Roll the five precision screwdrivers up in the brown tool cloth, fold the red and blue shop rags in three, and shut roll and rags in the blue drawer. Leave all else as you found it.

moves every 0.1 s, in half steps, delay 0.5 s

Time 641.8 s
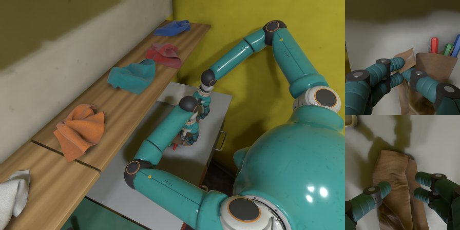C545 R515692439477597506588524458030t500476645i512524646m488523646e590594447 L502689394498600509409494541000t500507646i512494647m488495647e462643328

hold
hold
R494506499 L500504502
R490514496502500498500 L502506502498500500500
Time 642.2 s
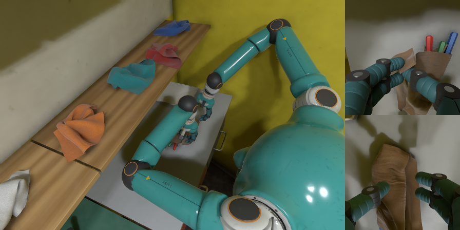C545 R516691436471595508587530460033t500474645i512525646m488524646e593593448 L501687394497599512409492542000t500507646i512494648m488495647e461642327

R485520496504502499500 L504510503
R481524495505502497500 L504512503498500498500
R479524493505502497500 L504514503498500498500
R479526493504502499500 L502514500
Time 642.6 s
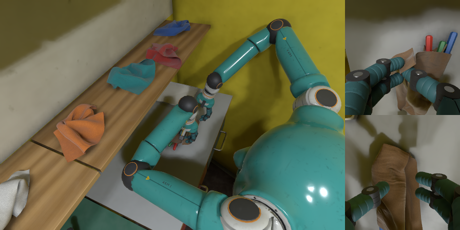C545 R516691436471595508587530460033t500474645i512525646m488524646e593593448 L501687394497599513409492541000t500507646i512494648m488495647e461642327

R486528496 L504514503498500500500
R494530499 L504514503
R500526500e484510497 L504510503498500498500
R500518502e490506498 L502506500
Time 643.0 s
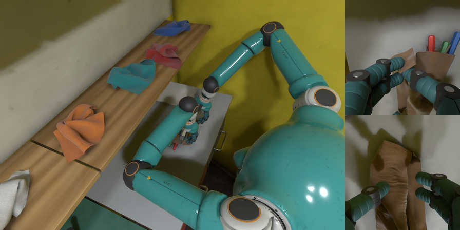C545 R513696435473596510587529460033t500474645i512525646m488524646e587595447 L501689395498599511409493541000t500507646i512494648m488495647e461643327

R498508500
L500502500
hold
Rt500503500i500498500m500497500
